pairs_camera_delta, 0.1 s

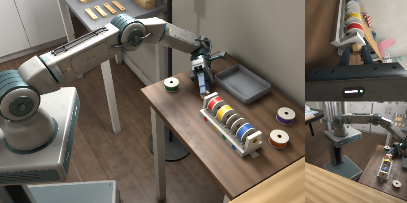R 182 -25 1121, 0 83 -56, -43 -50 -75, 30. Camera 1591, -4 -73 -68

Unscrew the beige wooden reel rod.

position x=-2 y=-2 z=+1 rotation rx=+1.9 ry=+2.1 rz=-3.2 grip=+13
